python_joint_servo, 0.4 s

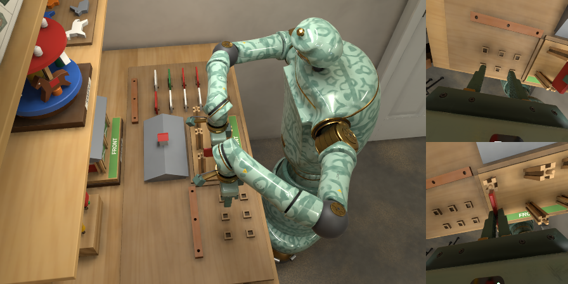R joints 111 -12 -84 70 -123 120 42, 446 132 164, 0 0 -100, 0 -100 0, 7. L joints 136 66 -107 111 150 -123 86, 442 338 205, 1 0 -100, -1 -100 0, 46. Torso joints 260. Base. Camera 540 874 1193, -7 -60 -80, -99 11 0
right.servo_j([1.938, -0.213, -1.464, 1.222, -2.152, 2.097, 0.741])
right.gripper.move(0.007)
left.servo_j([2.375, 1.152, -1.872, 1.938, 2.624, -2.141, 1.508])
left.gripper.move(0.046)
torso.move(0.260)
base.move(0.000, 0.000, 0.000)

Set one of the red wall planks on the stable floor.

right.servo_j([1.831, -0.207, -1.481, 1.261, -2.223, 2.050, 0.788])
right.gripper.move(0.000)
left.servo_j([2.378, 1.153, -1.872, 1.939, 2.627, -2.143, 1.510])
